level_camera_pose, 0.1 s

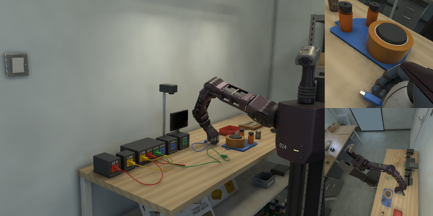R 296 556 1805, -2 91 41, 83 24 -51, 20, tips 13 23 104, 20 56 105, 5 55 105, -8 34 55, -18 33 50. Base. Camera 574, 0 20 98, 100 -1 0
R574639701498591541583524449020t500500500i500500500m500500500r500500500l500500500 B500500500

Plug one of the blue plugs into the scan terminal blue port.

R574639701498591541583524449012t500504500i500495500m500496500
